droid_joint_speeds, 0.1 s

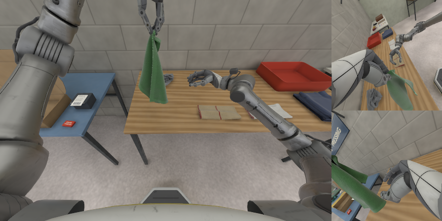R joints 29 52 -23 122 69 -38 74, 634 -134 284, -2 94 -34, 100 3 3, 30, tips 15 28 134, 25 74 135, 7 74 135, -11 74 131. L joints 89 37 -29 82 100 -102 -6, 643 53 507, -9 3 -100, -21 98 5, 0, tips 18 -47 132, 19 -64 136, 6 -60 135, -11 -55 131. Torso joints 727. Base. Head 0 49. Camera 134 -1 623, 66 0 -75, 0 -100 0

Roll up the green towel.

[0.05, 0.06, -0.02, -0.08, 0.29, 0.05, -0.22, 0.71, 0.000, 0.000, 0.000, 0.000, 0.000, 0.000, 0.000, 0.000, 0.000, 0.000, 0.000, 0.000, 0.13, 0.07, -0.30, -0.05, 0.19, 0.08, -0.66, 1.00, 0.000, 0.000, 0.000, 0.000, 0.000, 0.000, 0.000, 0.000, 0.000, 0.000, 0.000, 0.000, 0.007, 0.000, 0.000, 0.00, 0.00, 0.00]
